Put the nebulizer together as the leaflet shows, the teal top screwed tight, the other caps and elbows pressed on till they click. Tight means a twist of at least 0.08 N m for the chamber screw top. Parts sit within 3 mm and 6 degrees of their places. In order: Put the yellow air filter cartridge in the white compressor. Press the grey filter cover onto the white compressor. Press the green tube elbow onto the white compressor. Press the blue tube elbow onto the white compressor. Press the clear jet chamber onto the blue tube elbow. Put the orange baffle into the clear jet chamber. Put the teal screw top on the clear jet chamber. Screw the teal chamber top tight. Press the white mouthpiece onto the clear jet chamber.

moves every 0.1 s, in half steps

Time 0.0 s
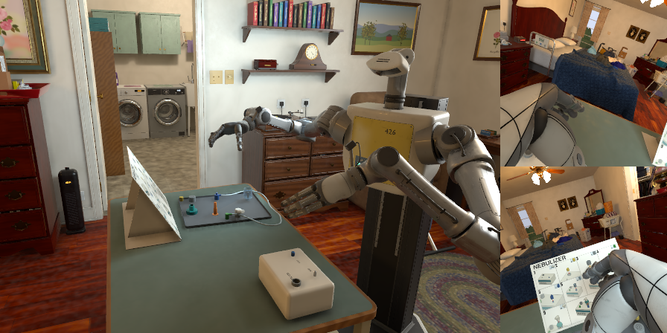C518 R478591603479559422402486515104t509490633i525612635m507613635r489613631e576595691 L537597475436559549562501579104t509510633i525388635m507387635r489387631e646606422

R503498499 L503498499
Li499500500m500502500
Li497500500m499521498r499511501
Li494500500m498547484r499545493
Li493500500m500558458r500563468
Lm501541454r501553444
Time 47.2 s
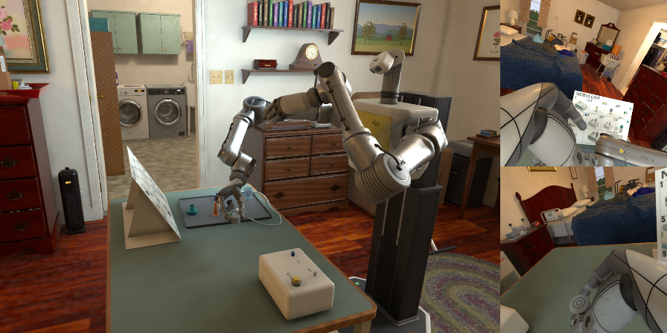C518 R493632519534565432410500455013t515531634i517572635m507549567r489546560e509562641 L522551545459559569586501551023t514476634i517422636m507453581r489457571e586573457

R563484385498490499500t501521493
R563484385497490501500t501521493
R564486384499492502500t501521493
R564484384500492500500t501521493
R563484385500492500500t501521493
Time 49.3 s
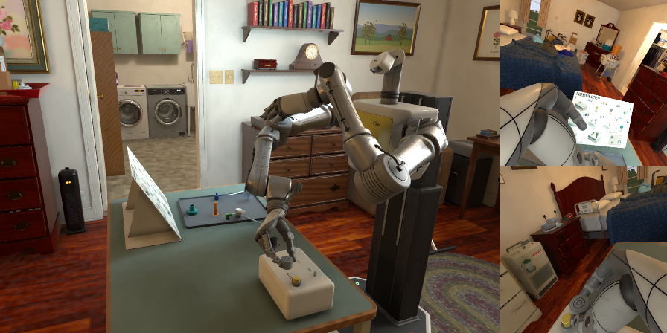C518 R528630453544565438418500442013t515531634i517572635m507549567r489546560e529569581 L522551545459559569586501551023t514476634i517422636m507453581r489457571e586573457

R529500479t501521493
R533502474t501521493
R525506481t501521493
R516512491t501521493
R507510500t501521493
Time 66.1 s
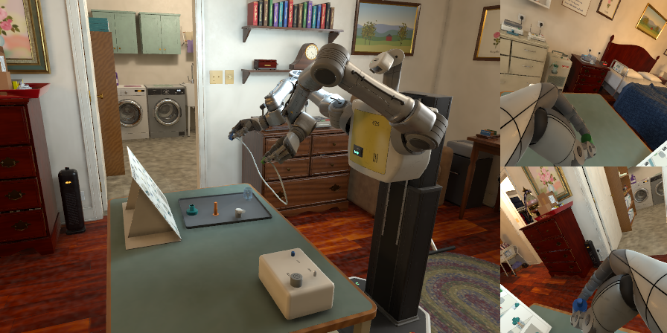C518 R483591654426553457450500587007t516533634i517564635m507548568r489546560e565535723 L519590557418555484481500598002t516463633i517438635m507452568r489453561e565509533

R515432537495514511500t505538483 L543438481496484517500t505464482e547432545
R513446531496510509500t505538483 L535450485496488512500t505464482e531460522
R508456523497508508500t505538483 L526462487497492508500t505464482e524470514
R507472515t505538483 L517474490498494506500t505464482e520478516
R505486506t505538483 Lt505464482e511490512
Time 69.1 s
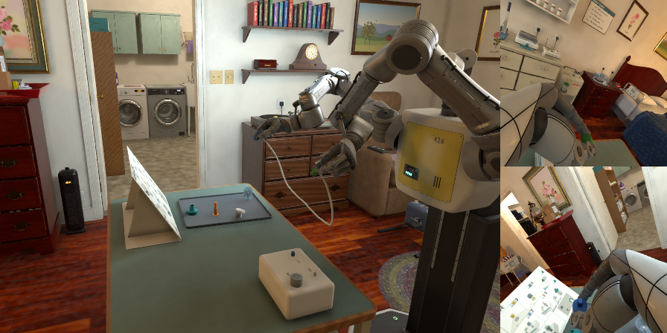C518 R510580597421547461456500590007t516533634i517564635m507548568r489546560e602530663 L552580491415547476472500596002t516463633i517438635m507452568r489453561e600496477

Rt505538483i507466482 Lt505464482
Rt505538483 Lt505464482
Rt505538483 Lt505464482
Rt505538483 Lt505464482
R502498501t505538483 Lt505464482
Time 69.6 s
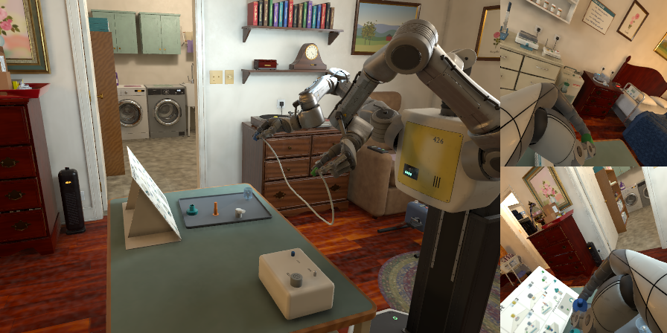C518 R510580597421547461456500590007t516533634i517564635m507548568r489546560e601530663 L552580490415547476472500596002t516463633i517438635m507452568r489453561e600495476

Rt505538483 Lt505464482
Rt505538483 Lt505464482
Rt505538483 Lt505464482
Rt505538483 Lt505464482
Rt505538483 Lt505464482
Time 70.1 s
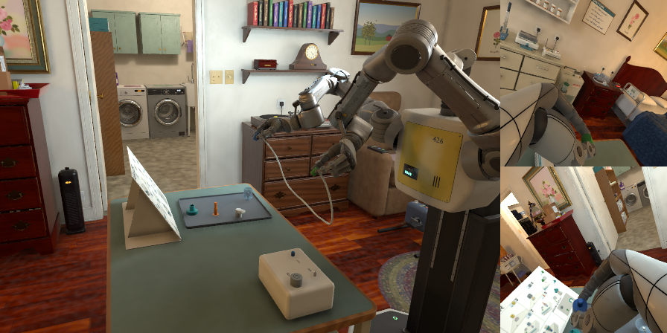C518 R510580597421547461456500590007t516533634i517564635m507548568r489546560e601530663 L552580490415547476472500596002t516463633i517438635m507452568r489453561e600495477

Rt505538483 Lt505464482
Rt505538483 Lt505464482
Rt505538483 Lt505464482
Rt505538483 Lt505464482
Rt505538483 Lt505464482
Rt505538483 Lt505464482
Rt505538483 Lt505464482
Rt505538483 Lt505464482
Rt505538483 Lt505464482
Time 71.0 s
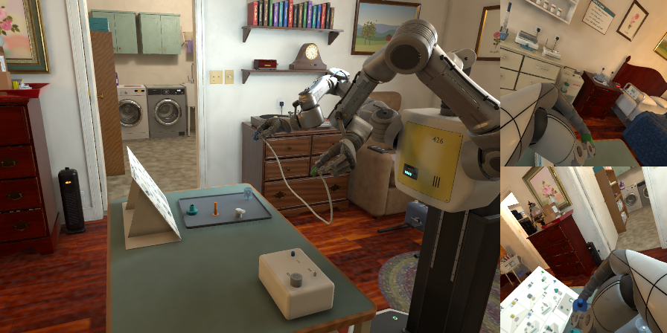C518 R510580597421547461456500590007t516533634i517564635m507548568r489546560e601530663 L552580490415547476472500596002t516463633i517438635m507452568r489453561e600495477

R503502492501500498500t505538483 L505504493501502498500t505464482
R505512479502500497500t505538483 L505518482502504494500t505464482
R507524461504500491500t505538483 L506536467505506486500t505464482
R508536447507500486500t505538483 L507550454505508479500t505464482
R508542440509500484500t505538483 L508560442505512472500t505464482
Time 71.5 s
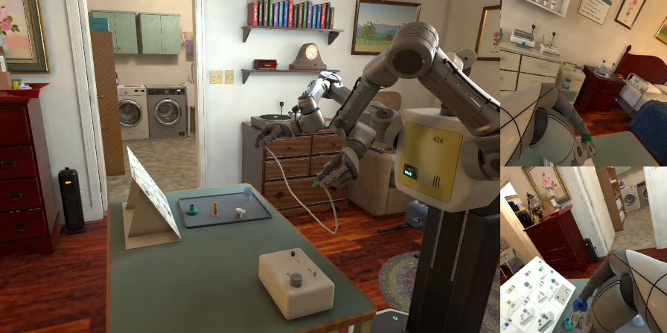C518 R511586589425555463456500590007t516533634i517564635m507548568r489546560e591534660 L553589483420557481478500597002t516463633i517438635m507452568r489453561e598498469

R508542440509500484500t504538483 L508570435508516464500t505464482
R509536445507500486500t504538483 L510576429507520459500t505464482
R509530452505500489500t504538482 L510580426506522456500t505464482
R508524464503500492500t504538482 L509582428504520456500t505464482e499534410
R505518475502500497500t504538483 L507580434502518458500t505464482e499536424
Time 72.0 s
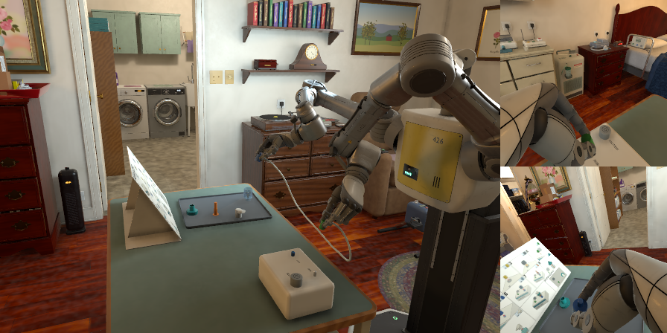C518 R513596577431564466456500590007t516534634i517564635m507548568r489546560e573542651 L555612465446584497496501600002t516463633i517438635m507452568r489453561e596505445

R505510486501500498500t504538483 L504572445501516464500t505464482
Rt504538483 L501564452501514471500t505464482
Rt504538482 L500556461500510478500t505464482
R503498499t504538482 L499548470500506486500t505464482
Rt504538482 L495538482498504492500t505464482
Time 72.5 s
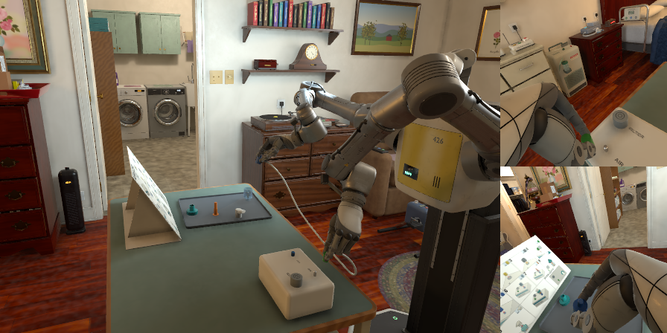C518 R513597576431564466456500590007t516534634i517564635m507548568r489546560e570543650 L555628455465594502506500600002t516463633i517438635m507452568r489453561e595515433

Rt504538483 L496526492t505464482
Rt504538483 L497514498500500500500t505464482
Rt504538483 Lt505464482
Rt504538482 Lt505464483
Rt504538482 Lt505464482
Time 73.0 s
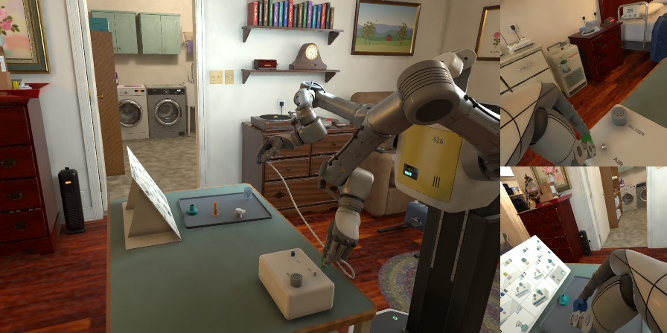C518 R513597576431564466456500590007t516534634i517564635m507548568r489546560e570543650 L554631455466594501506501600002t516463634i517438635m507452568r489453561e593518433

Rt504538483 Lt505464482
Rt504538483 Lt505464482
Rt504538483 Lt505464482
Rt504538482 Lt505464482
Rt504538482 L491500499501500498500t505464482
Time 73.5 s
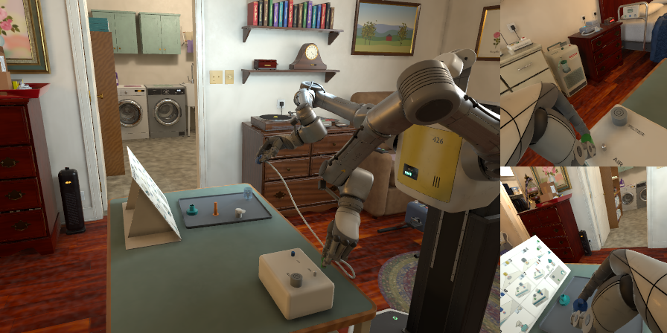C518 R513597576431564466456500590007t516534634i517564635m507548568r489546560e570543650 L554631455466594501506501600002t516463633i517438635m507452568r489453561e593518433

Rt504538482 L476502500503500495500t505464482
Rt504538483 L472508502503500495500t505464482
Rt504538483 L480514501t505464482
Rt504538483 L493512500t505464482
Rt504538482 L501506498t505464482
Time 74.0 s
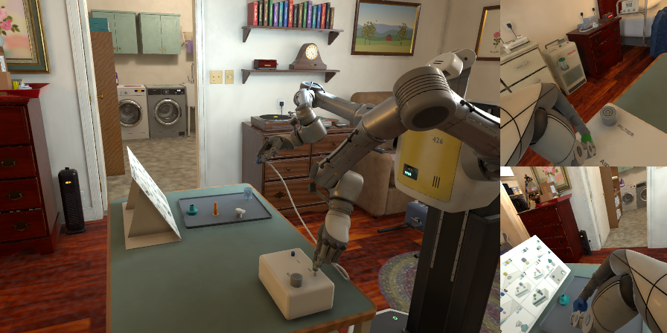C518 R513597576431565466456500590007t516534634i517564635m507548568r489546560e570544650 L548634455469595503506499600002t516463633i517438635m507452568r489453561e592521432

Rt504538482 Lt505464482
Rt504538483 Lt505464482
Rt504538483 Lt505464482
Rt504538483 Lt505464482
Rt504538482 Lt505464482
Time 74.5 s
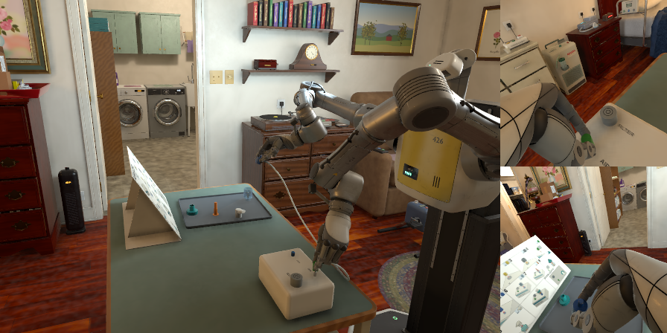C518 R513597576431564466456500590007t516534634i517564635m507548568r489546560e570543650 L549634455468595503506499600002t516463633i517438635m507452568r489453561e592522432

Rt504538482 Lt505464482
Rt504538482 L503500499t505464482
Rt504538483 L501502498t505464482
Rt504538483 L501504498t505464482
Rt504538482 L503506499t505464482
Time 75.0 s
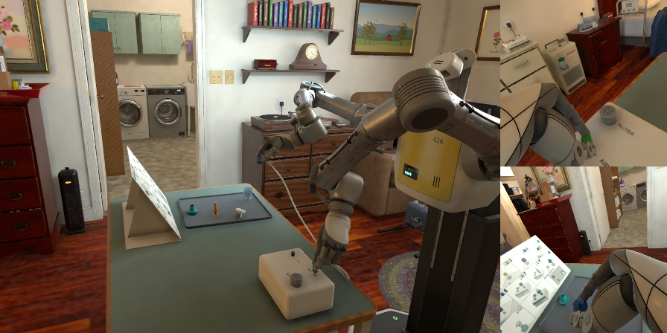C518 R513597576431564466456500590007t516534634i517564635m507548568r489546560e570543650 L548635455468595503506499600002t516463633i517438635m507452568r489453561e591522432

Rt504538482 L503506499t505464482
Rt504538482 L503504499t505464482
Rt504538483 L503502499t505464483
Rt504538483 Lt505464483
Rt504538482 Lt505464482
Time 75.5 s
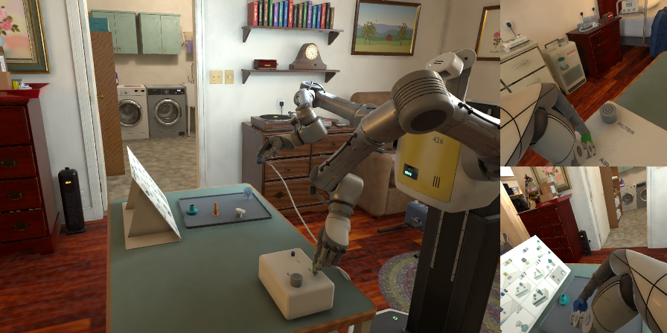C518 R513597576431564466456500590007t516534634i517564635m507548568r489546560e570543650 L549636455468595503506499600002t516463633i517438635m507452568r489453561e591523433

Rt504538482 Lt505464482
Rt504538482 Lt505464482
Rt504538483 L502502501496500499500t505464483
Rt504538483 L502504504487500498500t505464483
Rt504538482 L502508504486500500500t505464483e480510540
Rt504538482 L502512501t505464483
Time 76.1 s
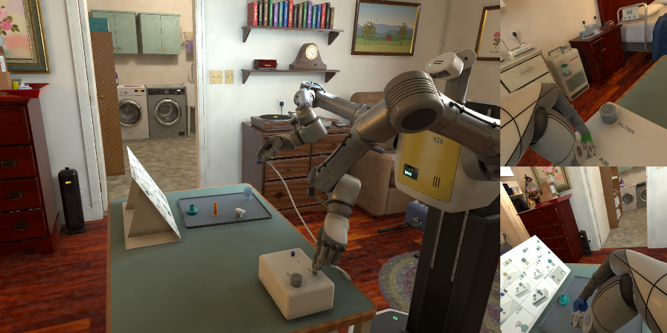C518 R513597576431564466456500590007t516534634i517564635m507548568r489546560e570544650 L548637455469595496506507600002t516463633i517438635m507452568r489453561e589524437

Rt504538482 L503514499t505464483
Rt504538482 L504512498t505464483
Rt504538482 L504514498t505464483
Rt504538483 L503518499t505464483
R501498498t504538483 L503518499t505464483
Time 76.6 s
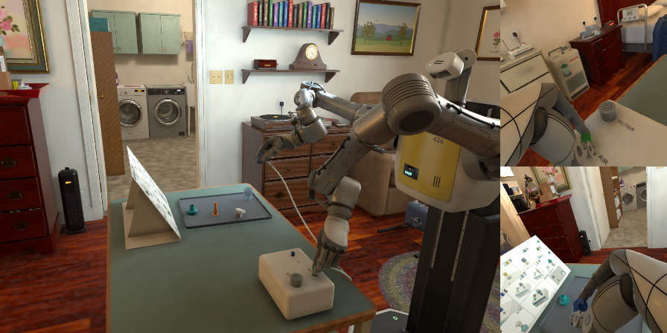C518 R513597576431564466456500590007t516534634i517564635m507548568r489546560e570544650 L549639455468595495506507600002t516463633i517438635m507452568r489453561e588525438

Rt504538482 Lt505464483
Rt504538482 L503506499t505465483
Rt504538482 L503504499t505465483
Rt504538483 L503500499t505465483
Rt504538483 L503496499t505464483
Rt504538482 L503496499t505464483
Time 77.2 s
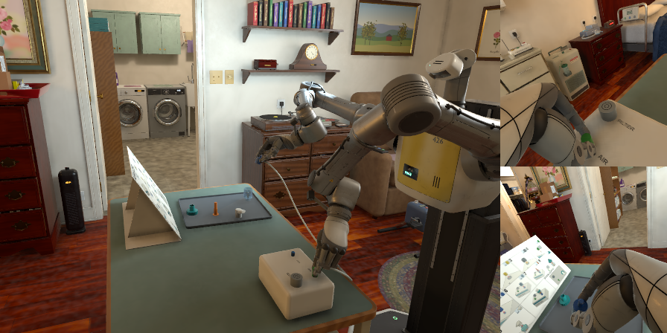C518 R513597576431564466456500590007t516534634i517564635m507548568r489546560e570544649 L549639455469595496506506600002t516463633i517438635m507452568r489453561e588525438

Rt504538482 Lt506464483
Rt504538482 Lt506464483
Rt504538482 Lt506464483
Rt504538483 Lt506464483
Rt504538483 L503496499500498500500t506464483
Rt504538482 L503496499502494501500t506464483
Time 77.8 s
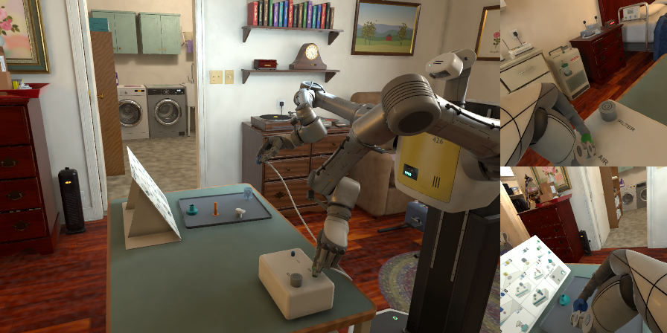C518 R513597576431564466456500590007t516534634i517564635m507548568r489546560e570543650 L549638455469595495505506600002t516463633i517438635m507452568r489453561e588525438

Rt504538482 L504498498506490502500t506464483
Rt504538482 L504498498508488503500t506464483
Rt504538482 L504496498506490502500t506464483
Rt504538482 Lt506464483
Rt504538482 Lt506464483
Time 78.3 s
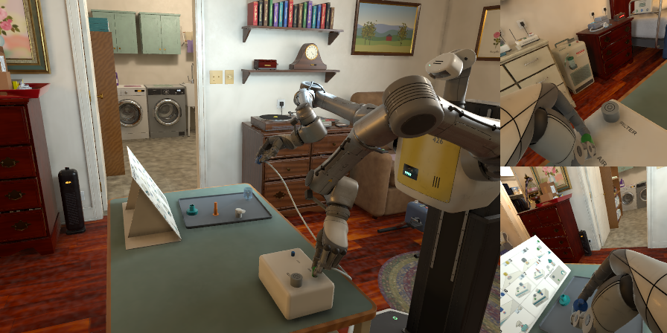C518 R513597576431564466456500590007t516534634i517564635m507548568r489546560e570543650 L549638455468595497497502600002t516463634i517438635m507452568r489453561e588526436

Rt504538482 Lt506464483
Rt504538483 Lt506464483
Rt504538483 Lt506464483
Rt504538482 L504498498503496502500t506464483
Rt504538482 L504498498508494503500t506464483
Rt504538482 L504498498506494502500t506464482
Rt504538482 Lt506464483
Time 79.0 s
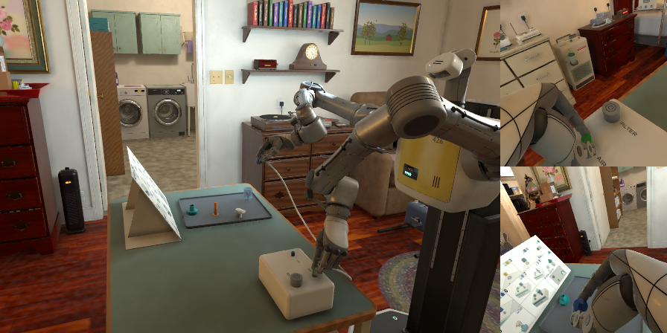C518 R513597576431564466456500590007t516534634i517564635m507548568r489546560e570543650 L549639455467594499494499600002t516463634i517438635m507452568r489453561e589526434

Rt504538482 Lt506464482
Rt504538482 Lt506464482
Rt504538482 Lt506464483
Rt504538482 Lt506464483
Rt504538482 L504496498t506464483
Rt504538482 Lt506464482
Rt504538482 Lt506464482
Rt503538482 Lt506464482
Rt503538482 Lt506464482
Rt503538482 Lt506464482
Rt503538482 Lt505470488i506529486
Rt503538482 L504496498t502488497i502512496
Rt503538482 Lt500501500i501500500
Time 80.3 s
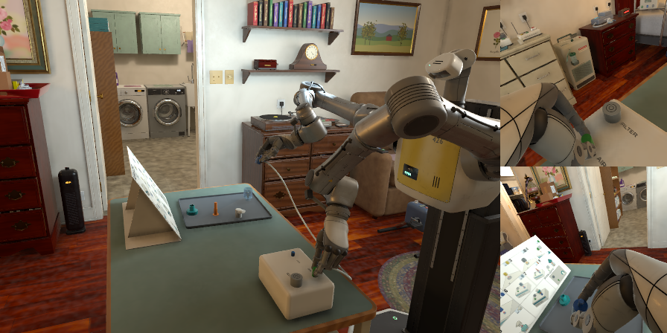C518 R513597576431564466456500590007t516534634i517564635m507548568r489546560e570543650 L549638455467594499494499600003t516464634i517438635m507452568r489453561e589526434

Rt503538482 L504496498i500499500
Rt503538482 Lt500500499
Rt503538482 Li499499499
Rt503538482 Lt500501499i500498499
Rt503538482 Lt499504500i499493500m500500502r500501503
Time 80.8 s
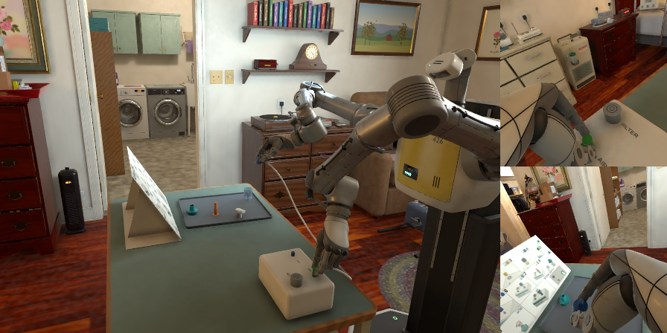C518 R513597576431564466456500590007t516534634i517564635m507548568r489546560e570543650 L549638455467594499494499600007t516467634i517436635m507452568r489453561e589526434

Rt503538482 Lt499508500i499491500m500500504r500502506
Rt503538482 Lt499505501m500501504r500503507
Rt503538482 Li500496500m500501508r500502507
Rt503538482 Lm500500505
Rt503538482 Lt500499500m499499504r500500503
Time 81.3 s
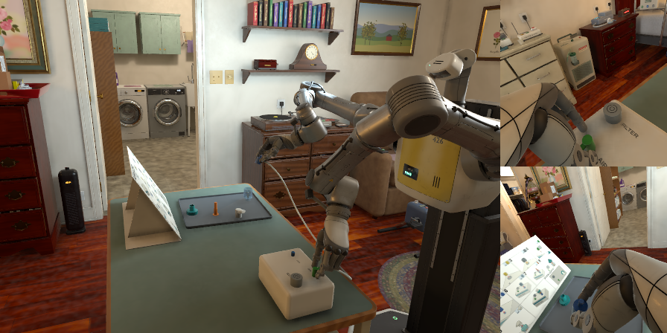C518 R513597576431564466456500590007t516534634i517564635m507548568r489546560e570544650 L549638455467594499494499600017t515473634i517426635m507453576r489457570e589526434

Rt503538482 Lm499500502
R507502486501498498500t503538482 L504484498m500500502
R514508466502496497500t503538482 L508464496m500500502
R521514442503492495500t503538482 L511446484499500504500m500500502
R525520425505490493500t503538482e433526439 L515436464500498510500
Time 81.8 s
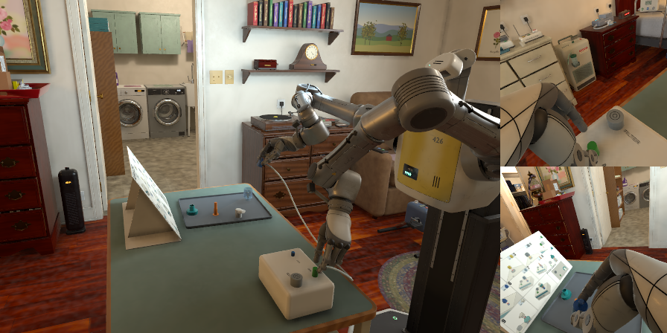C518 R515599569434566465453500588007t516534634i517564635m507548568r489546560e564546645 L550632453466594499494499600017t515472634i517426635m507453579r489457571e592521432

R532526408507486490500t503538482 L521434439500494514500
R536530391511480488500t503538482 L525438415498492520500t500502500i500499500e562450446
R539536384512478486500t503538482e422520385 L527446397497492525500t499505500i499495500e568458440
R539536381513478485500t503538482e428486365 L529452388496492527500t499508500i500492501
R540534379513476485500t503538482e441458357 L535458386495490528500t498510500i499490501e580496412
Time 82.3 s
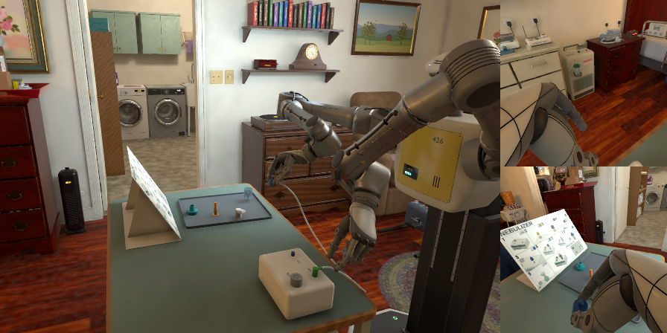C518 R524609541448576462439498579007t516534634i517564635m507548568r489546560e543551617 L555616431449586496488498599024t514477634i516422635m507453580r489457571e610508417

R542534380513476485500t503538482e457448351 L540460386494488530500i500493500e589512406
R542534380515476486500t503538482e473452350 L546462388493488531500e600524401
R540534382516476487500t503538482e482470354 L551460392491490530500e608526412
R537534387514478487500t503538482e490498371 L556460395491490530500e621534413
R534536395512480489500t503538482 L561460398492488529500e629536426
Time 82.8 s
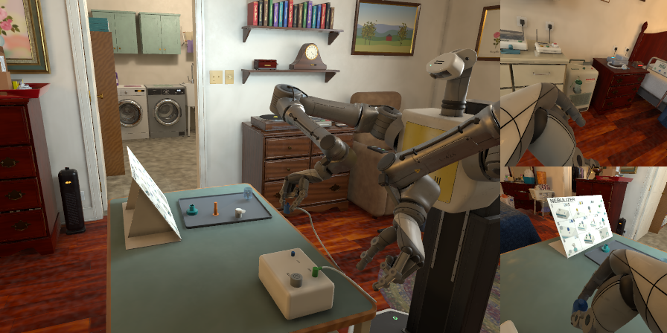C518 R535619509466587464423497564007t516534634i517564635m507548568r489546560e536542578 L566605401428568486480499598034t513484634i516415635m507453580r489457571e639513391

R529536406511482491500t503538482 L561462406493490527500e635544438
R523534418507486493500t503538482 L559464415493492524500e635546452
R517530437503490495500t503538482 L554468426494492520500e623546466
R510528454502494497500t503538482 L549472437494494515500e609542480
R501524471t503538482 L540476450495496511500e589532491
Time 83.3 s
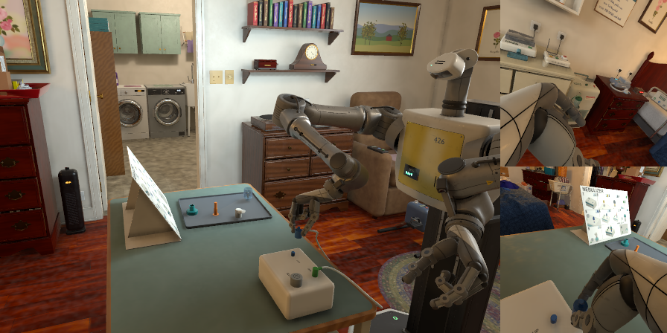C518 R541628489475591467417496555007t516534634i517564635m507548568r489546560e537549557 L580596378418552478473499596034t513484634i516415635m507453580r489457571e675524380

R496520485t503538482 L532478461
R496512495t503538482 L522482472
Rt503538482 L515488481
Rt503538482 L510492490
Rt503538482
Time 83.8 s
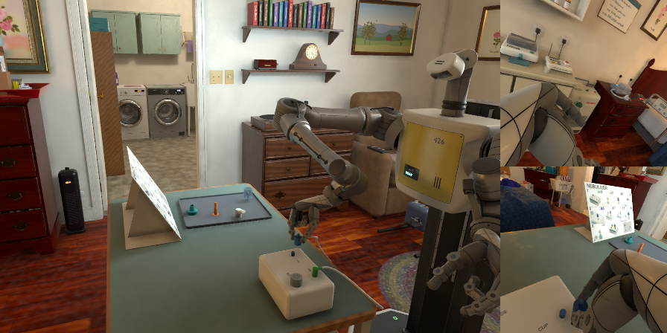C518 R540631486475591467416497555007t516534634i517564635m507548568r489546560e537552555 L585593370417550477473499596034t513484634i516415635m507453580r489457571e690528380

Rt503538482
Rt503538482
Rt503538482 L502498504
Rt503538482
Rt503538482
R501500506t503538482 L501496506
Rt503538482
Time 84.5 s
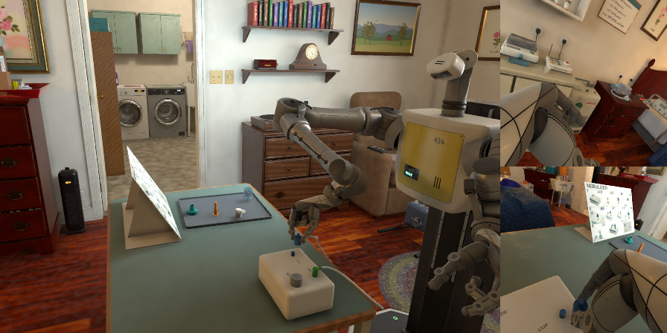C518 R540632486475591467416497555007t516534634i517564635m507548568r489546560e537552555 L585593370417550477473499596034t513484634i516415635m507453580r489457571e690529380

Rt503538482
Rt503538482 L499498504
Rt503538482
R498498499t503538482
R492498490499500502500t503538482
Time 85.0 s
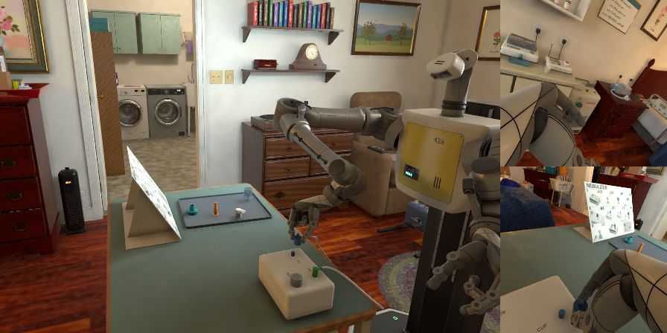C518 R540632486475591467416497555007t516534634i517564635m507548568r489546560e537552555 L585593371417550477473499596034t513484634i516415635m507453580r489457571e689528380

R488498482t503538482
R486502478499500502500t503538482
R486506478t503538482
R492510487499500502500t503538482
R498510496t503538482
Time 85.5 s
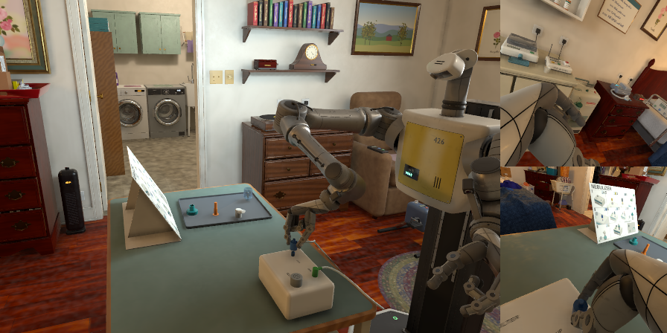C518 R536633481474591467416496555007t516534634i517564635m507548568r489546560e537553552 L585593371417550477473499596034t513484634i516415635m507453580r489457571e689528380

R499506502t503538482
Rt503538482
Rt503538482
Rt503538482
Rt503538482
R503502502498500499500t503538482
R503504502t503538482
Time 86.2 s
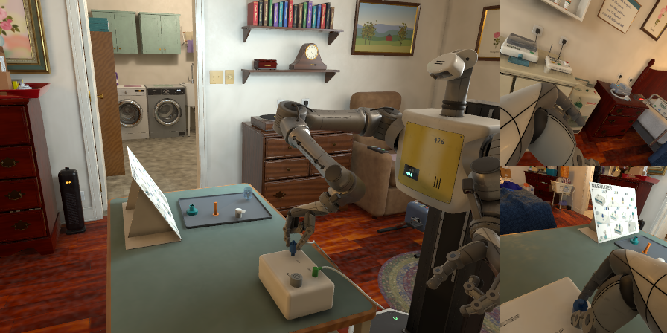C518 R536634481474590466417496555007t516534634i517564635m507548568r489546560e537554552 L585593371417550477473499596034t513484634i516415635m507453580r489457571e689528380

R502506504497500501500t503538482
R501506503t503538482
R501506503t503538482
R502504501t503538482
Rt503538482
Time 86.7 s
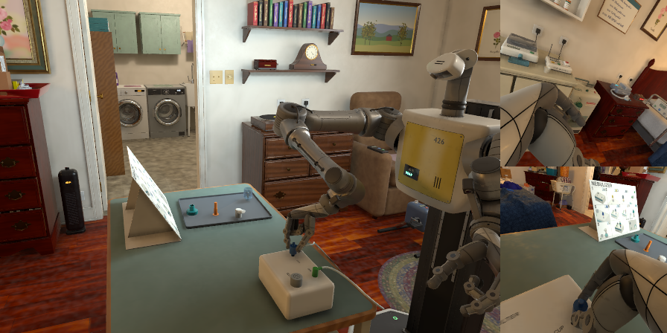C518 R536636481473590465417497555007t516534634i517565635m507548568r489546560e537555552 L585593371417550477473499596034t513484634i516415635m507453580r489457571e689528380

R501502503t503538483i507465482
Rt503538483
Rt503538483
Rt503538482
R501504503499500502500t503538483
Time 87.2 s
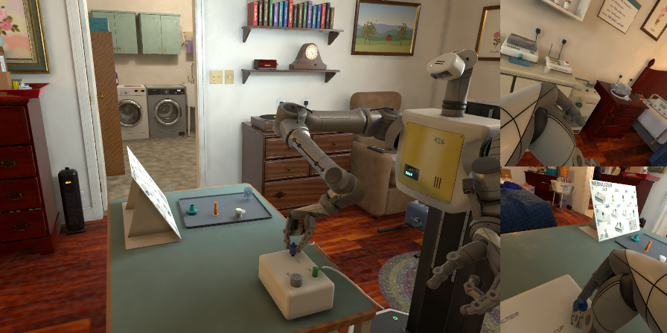C518 R536636481473590465417497555007t516534634i517564635m507548568r489546560e537555552 L585593371417550477473499596034t513484634i516415635m507453580r489457571e689528380

R501508503499498504500t503538483
R501510503t502537483
R501512503t503537483
R501514503t502537483
R501516503t502537483
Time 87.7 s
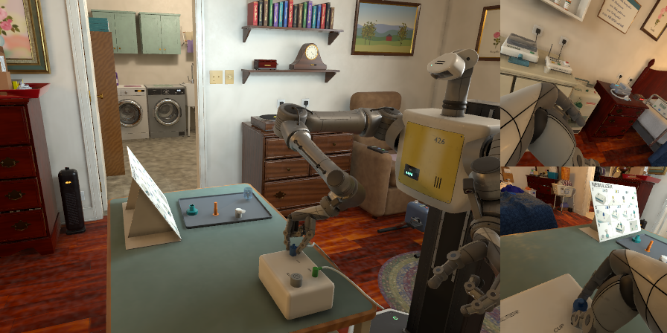C518 R536637481472589464416495554007t516534634i517564635m507548568r489546560e537556551 L585593371417550477473499596034t513484634i516415635m507453580r489457571e689528380

R501520503t502537483
R501522503t502537483
Rt502537483
Rt504536484i507464481
R501510503t504536484
R501506503t504536484
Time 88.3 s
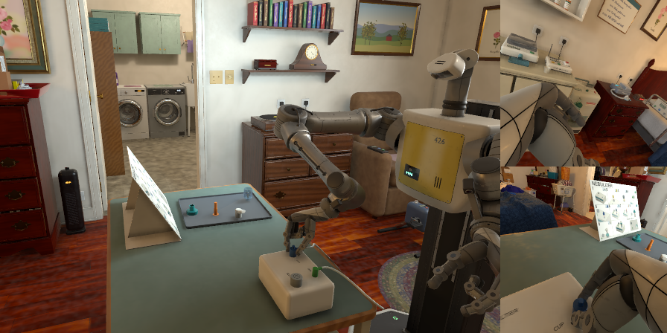C518 R536639481472589464416495554007t516534634i517565635m507548568r489546560e537557551 L585593371417550477473499596034t513484634i516415635m507453580r489457571e689528380

R501502503t504537483
R501500503t504537483
R501500503500500500500t504537483
Rt504537483
Rt504537483
Rt504537483
Rt503527490i505474488
R501500503t500508498i501492498
R501498503t500499500i501500500
Ri500501500
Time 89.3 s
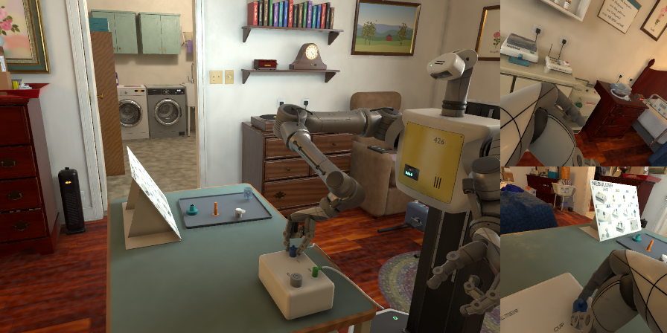C518 R536638481472589464416495554009t516532634i517566636m507548568r489546560e537557552 L585593371417550477473499596034t513484634i516415635m507453580r489457571e689528380

hold
Rt500500499i500501500
Rt500498500i500503500
Rt499494500i499508500m500500502r500499504
Rt499492500i499509499m500499508r500499506
Rt499495500i499506500m500500506r500499506
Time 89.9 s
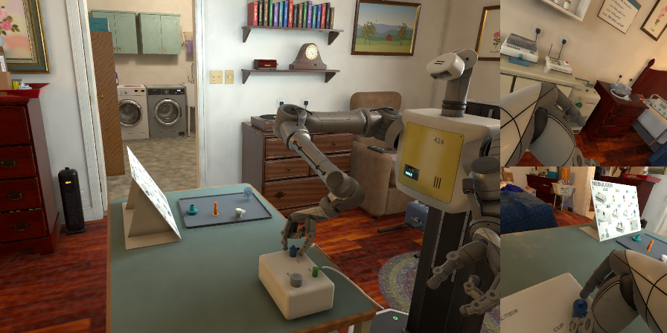C518 R536638481472589464416495554021t514525634i516575635m507547573r489545565e537557551 L585593371417550477473499596034t513484634i516415635m507453580r489457571e689528380

Rt500499500i500503500m499500507r500499506
R502488504m500500502r500499505
R503468509m500500502r500499504
R498452528m500500502
R491448552500504500500
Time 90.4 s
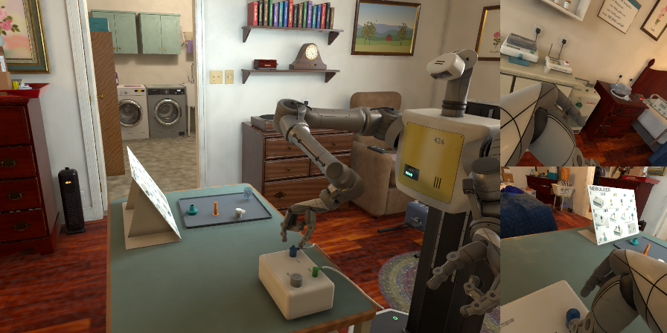C518 R536631485472589464416495554021t514525634i516577635m507548577r489544571e537552554 L585593371417550477473499596034t513484634i516415635m507453580r489457571e689528380

R478456577497508501500m500500502
R467470601496512502500m500500502
R459482615496516502500t499496500i500504500
R456492620496520502500t499492500i500508500m500500502
R456498620495522504500t499491500i500508500
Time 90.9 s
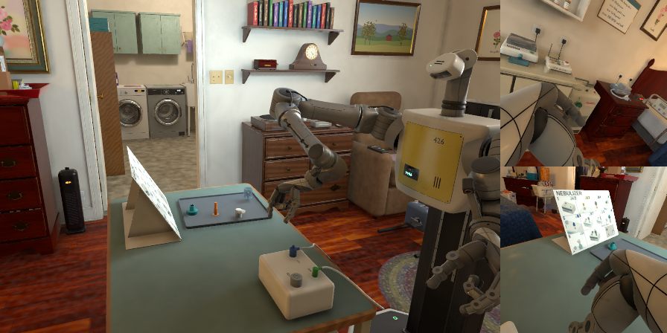C518 R525625512466587465424496565029t514520634i516583635m507547580r489544571e535545580 L585593371417550477473499596034t513484634i516415635m507453580r489457571e689528380

R457500621495522504500
R459502622495522504500
R462502625495522504500
R468502626495524504500e534492606
R476504627497524505500e538492599
